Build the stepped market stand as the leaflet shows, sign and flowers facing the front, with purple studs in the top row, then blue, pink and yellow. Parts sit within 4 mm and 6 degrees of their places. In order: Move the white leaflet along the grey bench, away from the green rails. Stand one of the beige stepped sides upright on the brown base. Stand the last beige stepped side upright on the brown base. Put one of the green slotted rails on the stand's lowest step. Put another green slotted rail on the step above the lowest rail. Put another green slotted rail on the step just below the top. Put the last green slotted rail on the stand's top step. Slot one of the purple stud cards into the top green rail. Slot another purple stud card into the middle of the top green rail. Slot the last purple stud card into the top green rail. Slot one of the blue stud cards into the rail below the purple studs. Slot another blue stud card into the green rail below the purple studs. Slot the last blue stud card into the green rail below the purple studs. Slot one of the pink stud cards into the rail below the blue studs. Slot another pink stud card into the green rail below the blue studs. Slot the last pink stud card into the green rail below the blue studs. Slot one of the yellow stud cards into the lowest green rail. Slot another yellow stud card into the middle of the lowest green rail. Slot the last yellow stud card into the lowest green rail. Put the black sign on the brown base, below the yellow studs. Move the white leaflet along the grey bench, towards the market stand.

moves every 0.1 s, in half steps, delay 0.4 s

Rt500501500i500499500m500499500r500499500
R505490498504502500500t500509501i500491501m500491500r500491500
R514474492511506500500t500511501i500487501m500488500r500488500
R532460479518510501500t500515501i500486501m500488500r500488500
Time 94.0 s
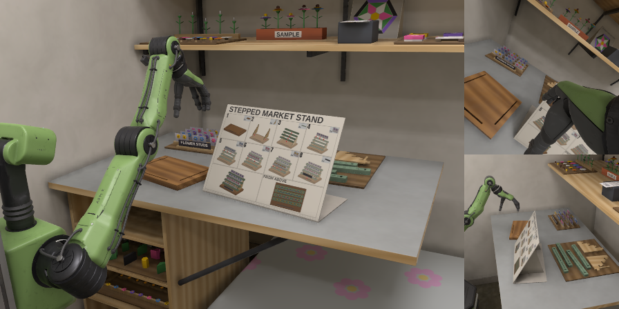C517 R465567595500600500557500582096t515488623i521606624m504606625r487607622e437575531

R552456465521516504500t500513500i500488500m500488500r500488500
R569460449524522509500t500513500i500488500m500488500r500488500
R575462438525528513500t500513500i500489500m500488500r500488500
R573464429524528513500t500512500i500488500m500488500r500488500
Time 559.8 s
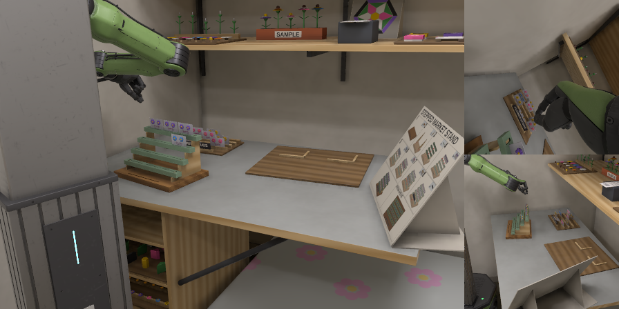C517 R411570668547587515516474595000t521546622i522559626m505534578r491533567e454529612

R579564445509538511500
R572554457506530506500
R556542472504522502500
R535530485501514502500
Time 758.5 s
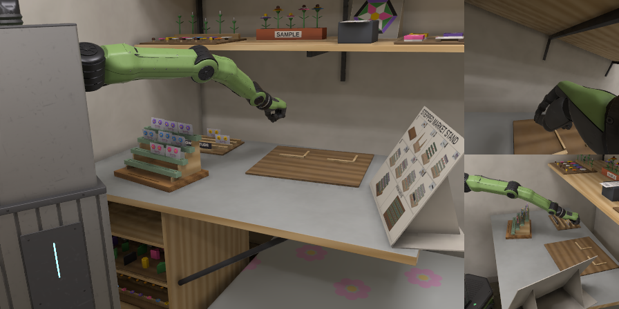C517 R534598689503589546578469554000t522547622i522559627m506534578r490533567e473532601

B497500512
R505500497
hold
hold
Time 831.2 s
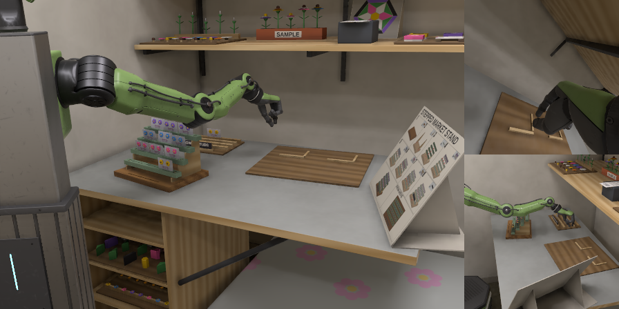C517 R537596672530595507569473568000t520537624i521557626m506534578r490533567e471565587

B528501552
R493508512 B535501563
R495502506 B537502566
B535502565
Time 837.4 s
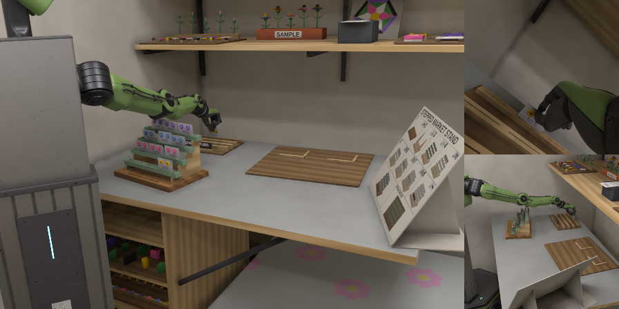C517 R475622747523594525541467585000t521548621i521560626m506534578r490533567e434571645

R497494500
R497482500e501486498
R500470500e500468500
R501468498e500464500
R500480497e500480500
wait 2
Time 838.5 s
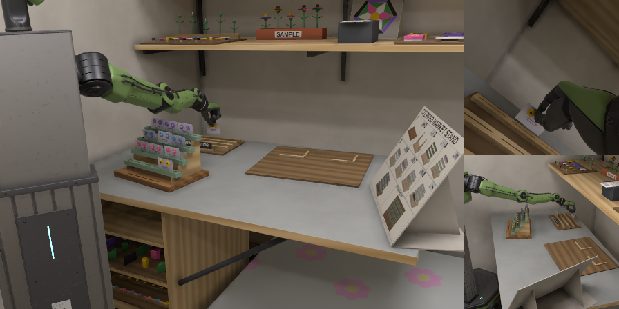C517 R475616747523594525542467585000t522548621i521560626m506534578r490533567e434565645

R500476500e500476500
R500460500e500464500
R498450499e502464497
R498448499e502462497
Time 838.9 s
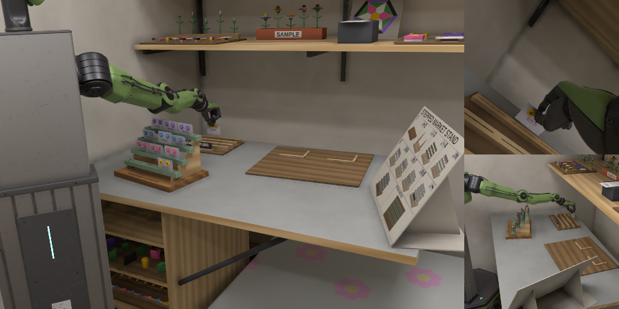C517 R475615747523594525542467585000t522548621i521560626m506534578r490533567e434565645

R501452498e501458498
R501454498e500456500
R498454499e500456500
R498460499e499456502
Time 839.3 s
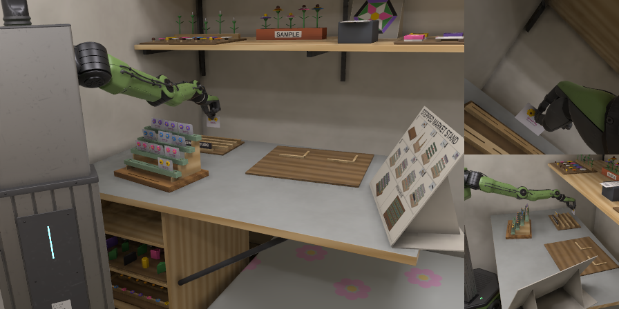C517 R475606748523594525542467585000t522548621i521560626m506534578r490533567e434559645

R498474499e496458505
R500490500
hold
hold
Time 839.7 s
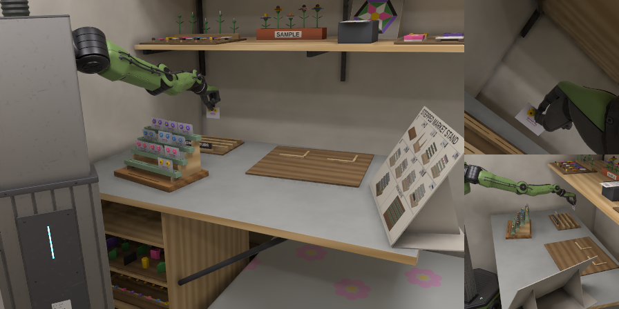C517 R475596747523594525542467585000t522548621i521560626m506534578r490533567e434549644

hold
hold
R518502486497504498500
R538506471494508495500
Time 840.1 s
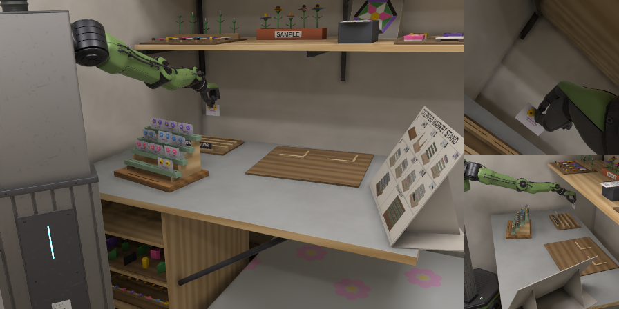C517 R475594747523594525541467585000t522548621i521560626m506534578r490533567e433543645

R556510458491510493500
R569510445486514492500
R579506432484516488500
R584500423484518485500
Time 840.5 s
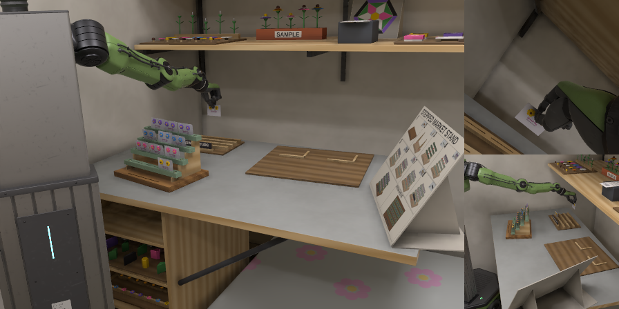C517 R478594745525594523543468585000t522548621i521560626m506534578r490533567e434544644

R583494418482520484500
R580486415481520482500
R572474412482520478500
R565464411481520475500
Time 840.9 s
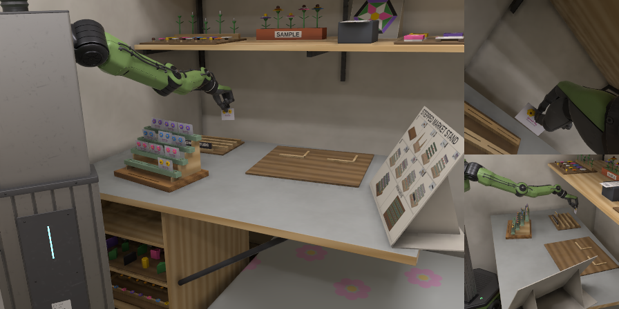C517 R494596732534594510549473583000t522548621i521560626m506534578r490533567e442548638

R556452409481520472500
R545442408481518469500
R526434409480518464500
R510430413480516461500
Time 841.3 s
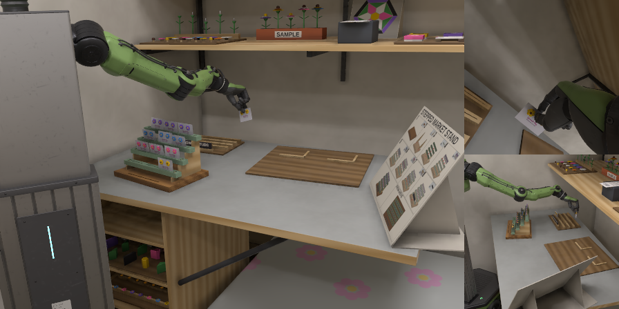C517 R511592713548588492558476578000t522548621i521560626m506534578r490533567e455551627

R493438431482512465500
R484452449487508472500
R485468465491504480500
R489482479494502488500
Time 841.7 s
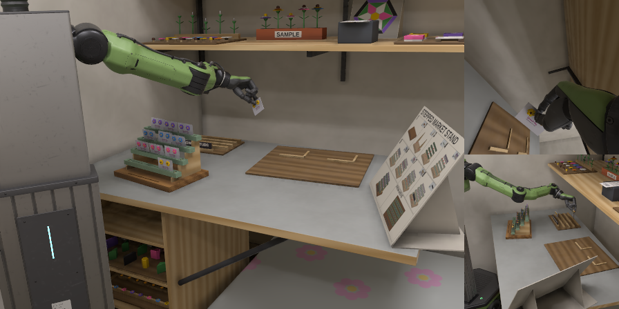C517 R520579693565571473561471574000t522548621i521560626m506534578r490533567e468545614

R493492489497502495500
hold
hold
hold
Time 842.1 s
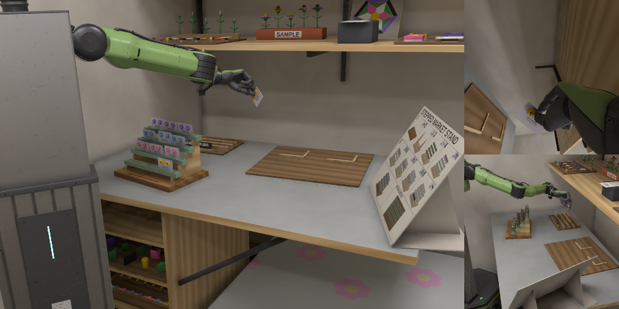C517 R518569682576554465558466574000t522548621i521560626m506534578r490533567e475536609

B496500500
B483500500
B468500498
B457501493
B453501492
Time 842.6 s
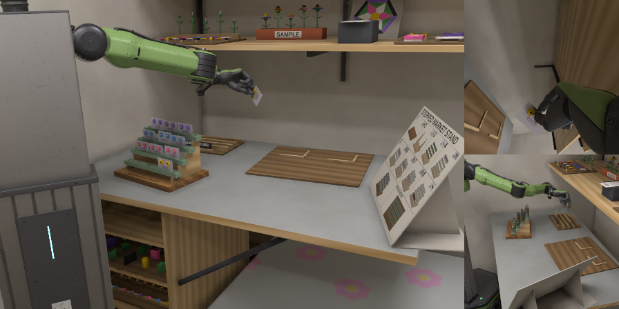C517 R517568681577553464558466574000t522548621i521560626m506534578r490533567e475535608

B458501495
B470501497
B486501498
B493501507
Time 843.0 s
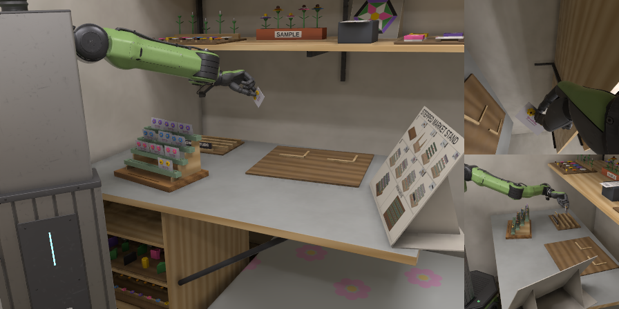C517 R520568672577553464558466574000t522548621i521560626m506534578r490533567e479535598

B489501524
R497498500 B479500541
B471499553
B466499561
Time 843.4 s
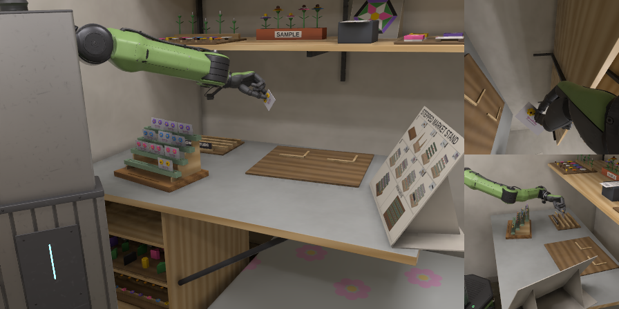C517 R528568657577553464558465574000t522548621i521560626m506534578r490533567e485535585

R499498499 B462498566
B461498570
R498500501 B463498567
B466499560
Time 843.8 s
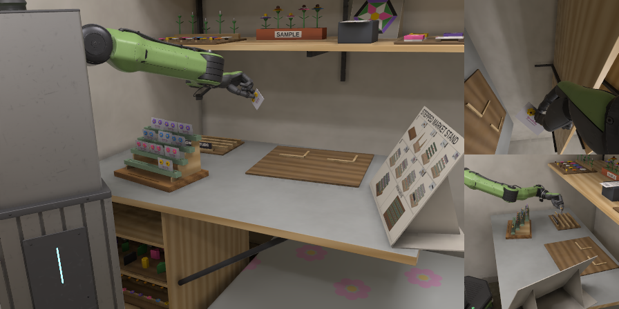C517 R514568666580553473550466580000t522548621i521560626m506534578r490533567e481535588

B471499551
R501502502500500500500 B479500539
B488500523
R499502503 B498500511
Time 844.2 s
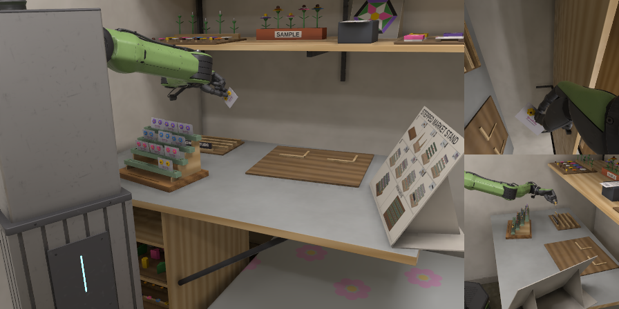C517 R489568676584553490533466588000t522548621i521560626m506534578r490533567e472535593

R501502502 B509500516
R499500503 B520501532
R493500503 B527501547
R488500503 B529501550
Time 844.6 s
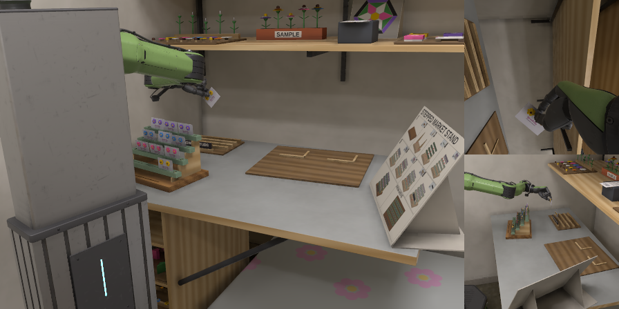C517 R474568679585553500522466591000t522548621i521560626m506534578r490533567e467535595

B525501544
B516501529
hold
R511498497
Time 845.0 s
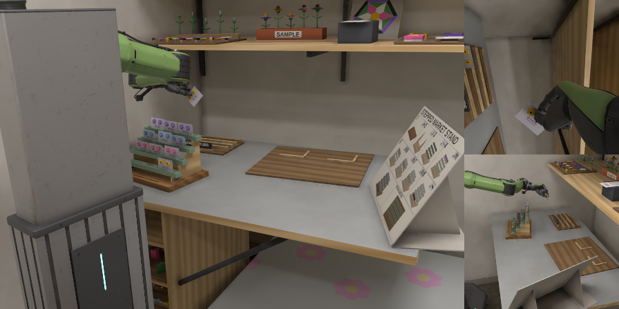C517 R452568690584553507514466593000t522548621i521560626m506534578r490533567e451535605

hold
hold
hold
hold
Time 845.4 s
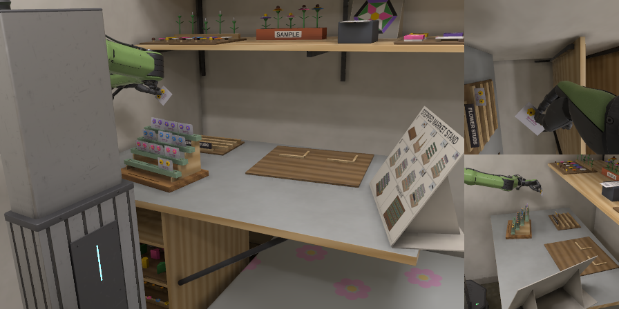C517 R426568699584553515505466594000t522548621i521560626m506534578r490533567e435535614

hold
hold
R500492500e500492500
R498480501e500480500
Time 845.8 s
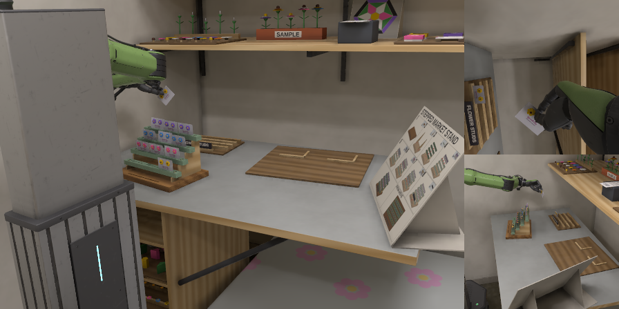C517 R428568698584553514506466594000t522548621i521560626m506534578r490533567e435535614

R499472498e500474500
R501478498e500480500
R501490498
hold
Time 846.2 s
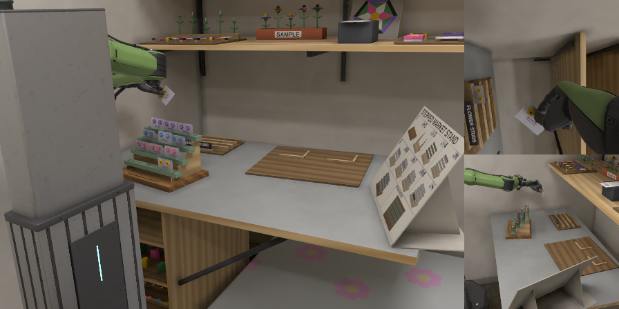C517 R428568698584553514506466594000t522548621i521560626m506534578r490533567e435534614

hold
hold
hold
R482498489502502506500
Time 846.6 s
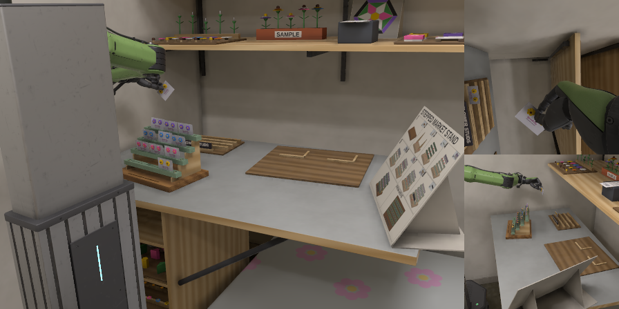C517 R428563698584553514506466594000t522548621i521560626m506534578r490533567e435530614

R464500477502506514500
R448516466502506520500
R435530457504504526500
R425540445505504530500
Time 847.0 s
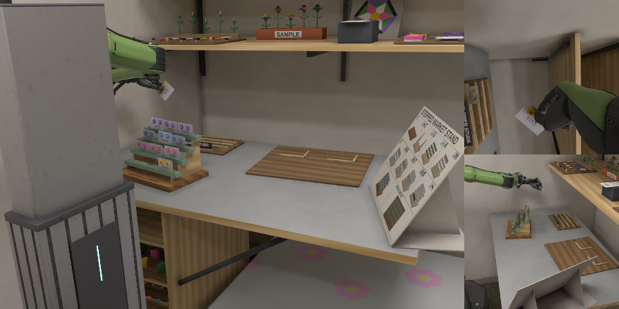C517 R428563698583553514506465594000t522548621i521560626m506534578r490533567e435530614

R419544439503502532500
R419544432505500532500
R425544424507498531500
R435546417507498531500
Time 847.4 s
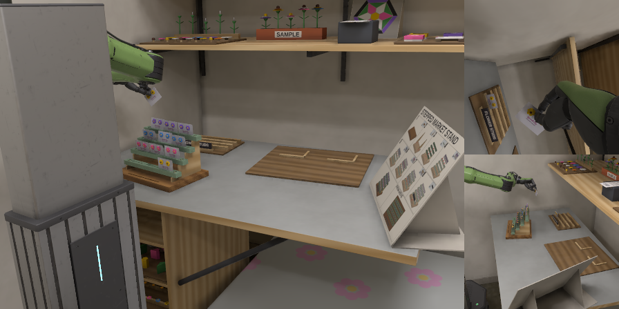C517 R415569690573567513515465592000t522548621i521560626m506534578r490533567e433536613

R448548409509500531500
R471554402509500529500
R497556399510500526500
R524556399508504520500
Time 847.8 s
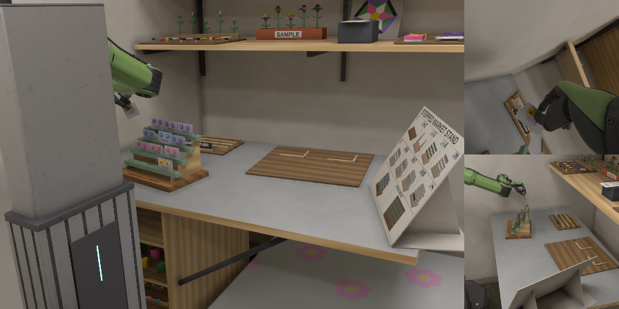C517 R397579674555582517523465591000t522548621i521560626m506534578r490533567e431545610

R546554403507506517500
R563550412505508511500
R576544421504510507500
R588540432505514503500
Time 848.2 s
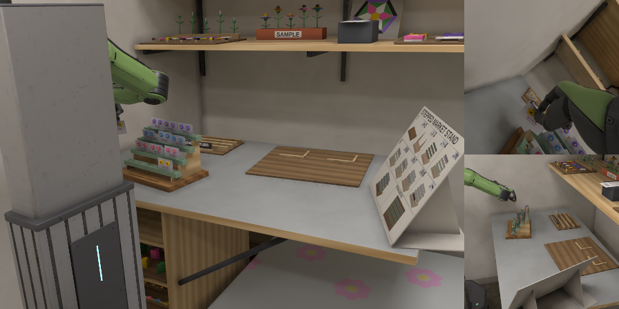C517 R392590653537590524530463588000t522548621i521560626m506534578r490533567e438550603

R593536441504516501500
R582532459504516499500
R564526477503516497500
R539522490499512498500
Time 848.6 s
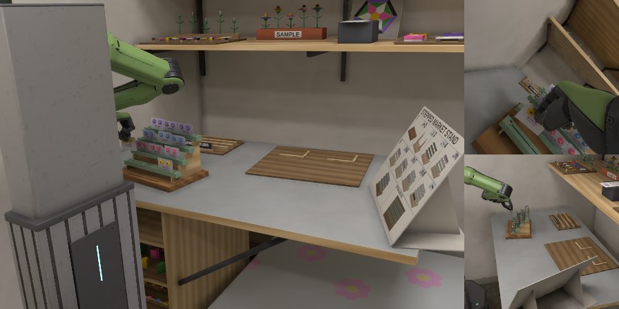C517 R407601635531591527539462584000t522548621i521560626m506534578r490533567e450541599

R520520496498508499500
R508512500
hold
R500500500
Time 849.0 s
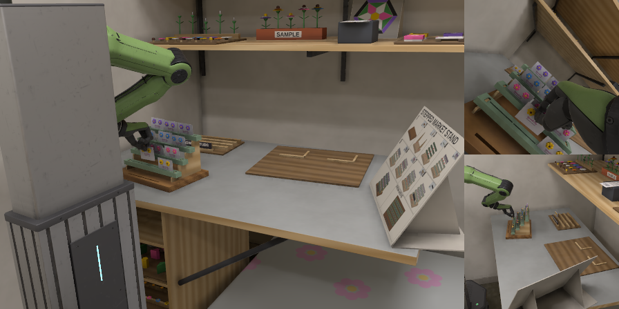C517 R423607627535590526548459578000t522548621i521560626m506534578r490533567e455533597

hold
hold
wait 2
R499500498
hold
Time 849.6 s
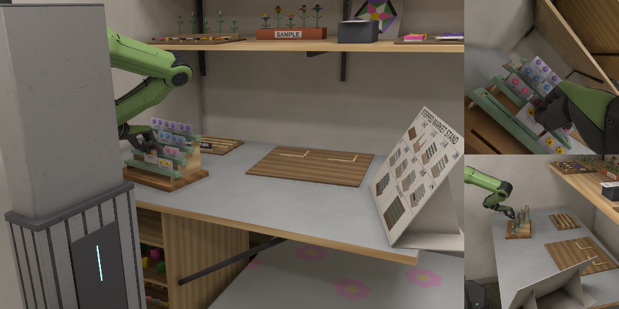C517 R425609627535590524549460577000t522548621i521560626m506534578r490533567e457535595

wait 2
R499500498498498499500
R499500496495494497500
R499502498
R500506500
R500508500498500501500
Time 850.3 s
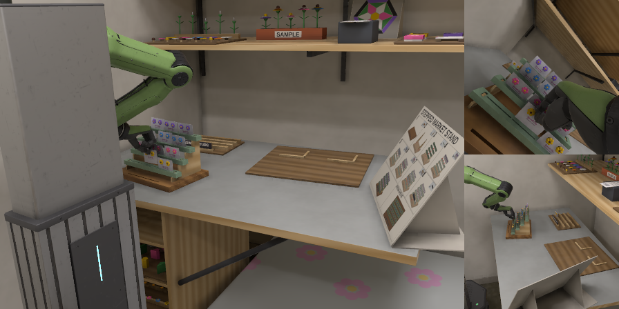C517 R425609627536590524549460577000t522548621i521560626m506534578r490533567e457535594

R500506500
R498504501499500502500
R498504499
R496504501
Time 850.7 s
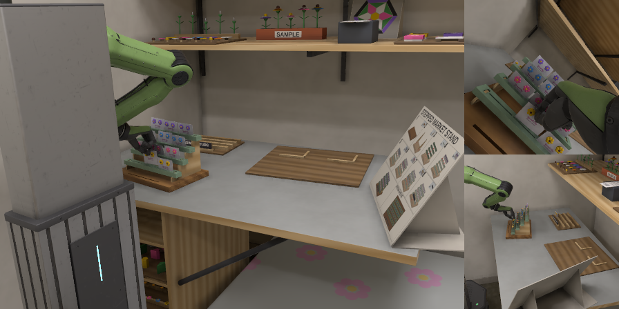C517 R425610627536591523547462579000t522548621i521560626m506534578r490533567e457535595

R497502503
R501502502502500506500
R504504499505500509500
R508504498505500509500
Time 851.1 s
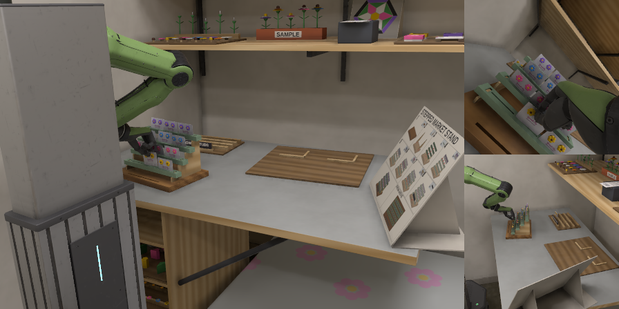C517 R424611627535591522547463580000t522548621i521560626m506534578r490533567e457535594

R508502500504500507500
R506502500
hold
hold
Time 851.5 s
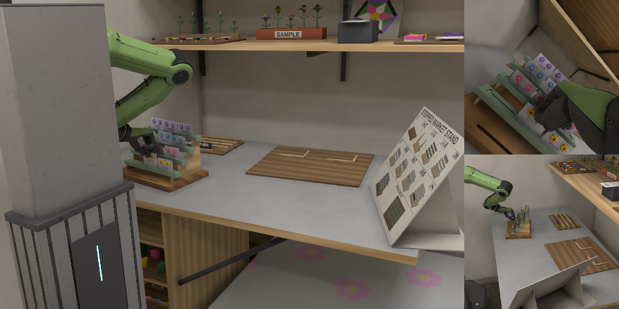C517 R425612627531592524549463579000t522548621i521560626m506534578r490533567e457534595

hold
R500502500
R500510500e501508502
R500514500e499514502
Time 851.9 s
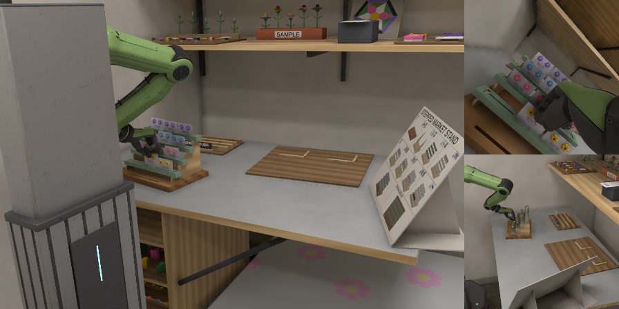C517 R426612627529592525550463579000t522548621i521560626m506534578r490533567e457531596

Re499510502
R500502500
hold
hold
Rt500492503i500499500
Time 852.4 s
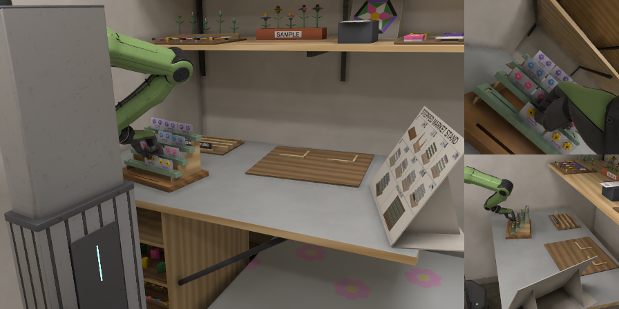C517 R426614627529592525550463579000t522548621i521560626m506534578r490533567e457533596

Rt501482505i500499500
Rt501474506i500499500
Rt501476504i500501500
Rt499498500i500501500
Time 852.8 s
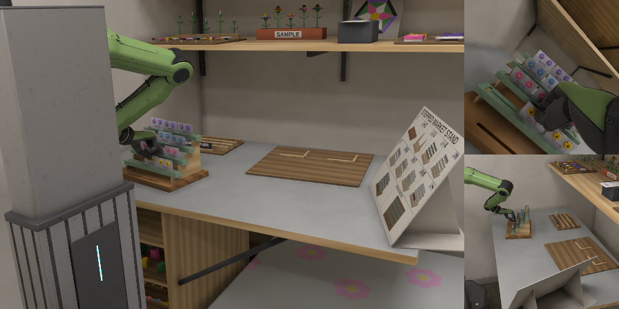C517 R426614627529592525550463579000t522549621i521560627m506534578r490533567e457533596

Rt498510498
Rt497514498
hold
hold
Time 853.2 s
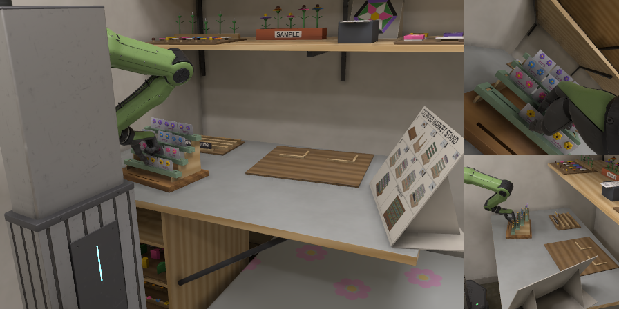C517 R426614627529592525550463579006t523526627i521560627m506534578r490533567e457533596

hold
hold
hold
R494492502504500499500
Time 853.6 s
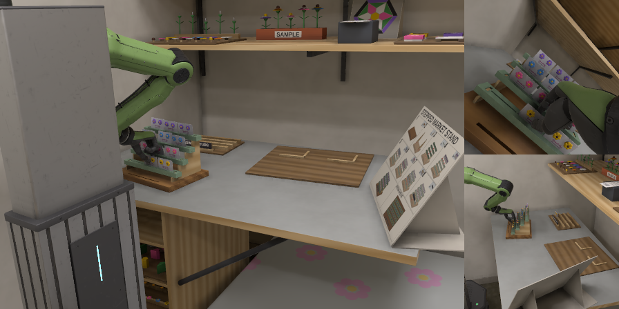C517 R426614627529592525550463579000t520536625i521560627m506534578r490533567e457533596

R493484504506500498500
R498484507505498496500
R504488507505498496500
R507494508
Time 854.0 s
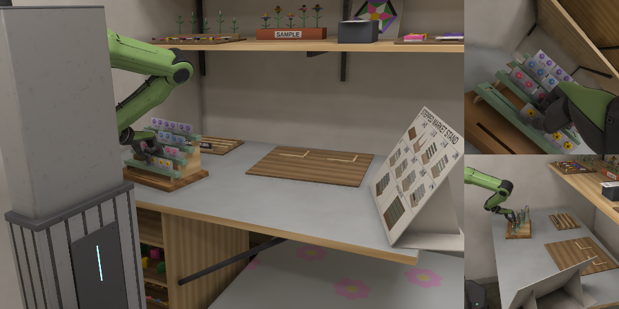C517 R426614627529592525550463579000t520537625i521560627m506534578r490533567e457533596

R506498507504500499500
R503500503
hold
R494504495498500501500
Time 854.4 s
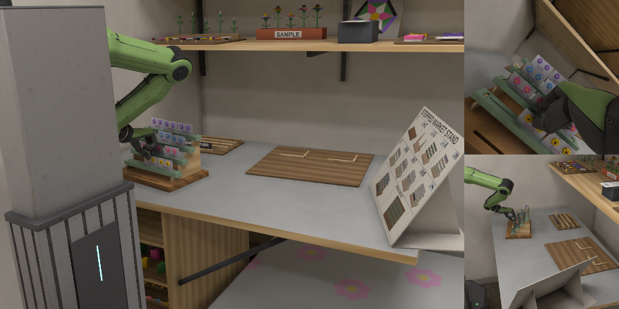C517 R425611629530591528549460578000t520537625i521560627m506534578r490533567e456531598

R490506488496500501500
R492504488496500501500
R494502493
R497500497499500502500
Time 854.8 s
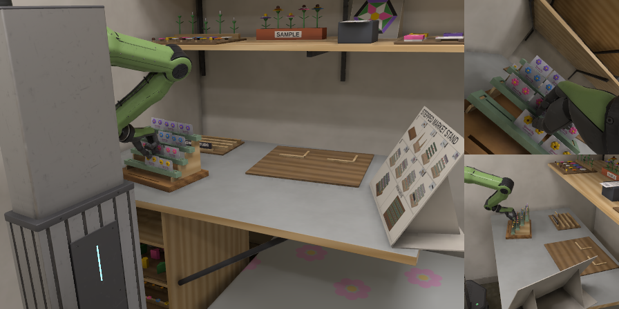C517 R426611630530590530549458577000t520537625i521560627m506534578r490533567e455531599

R497500497
hold
R499498498
R499494498
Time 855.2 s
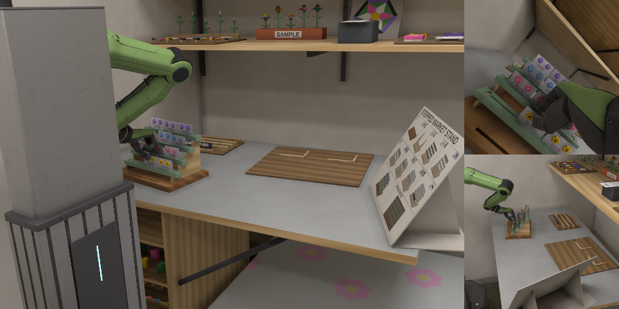C517 R425612628530591527549461578000t520537625i521560627m506534578r490533567e456533598

R499486498501500498500
R497480497505500496500
R494478493505500496500
R496486495
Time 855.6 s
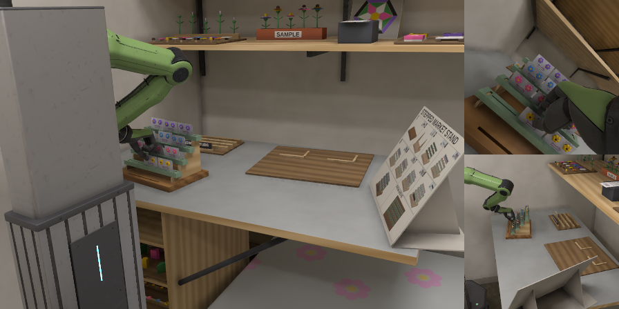C517 R424612627529592527549461578000t520537625i521560627m506534578r490533567e456533598

hold
hold
hold
R500496500
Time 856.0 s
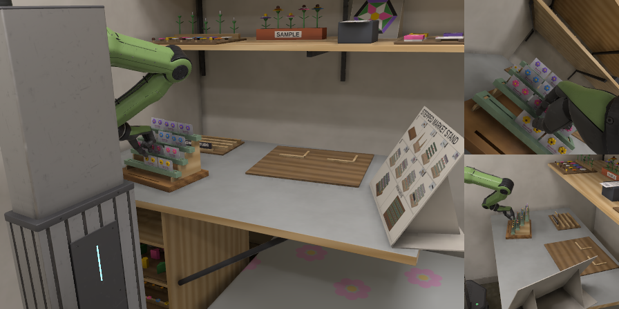C517 R424608627531591529548459577000t520537625i521560627m506534578r490533567e455531599

R500486500e498488501
R500474500e500474500
R500462500e500462500
R500450500e499454502
R500442500e495450506
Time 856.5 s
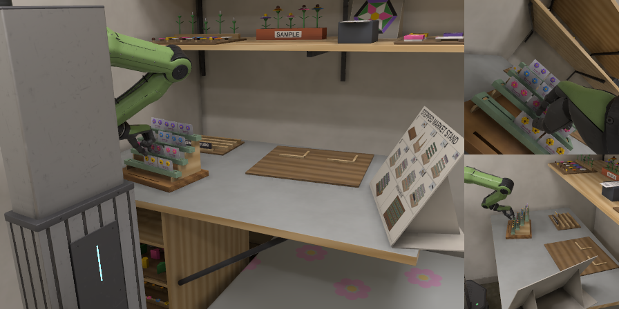C517 R424607626531590530548458577000t520537625i521560627m506534578r490533567e455531599

R500446500e497452505
R501450502e499454502
R502454501e500456500
R502452501e498456501
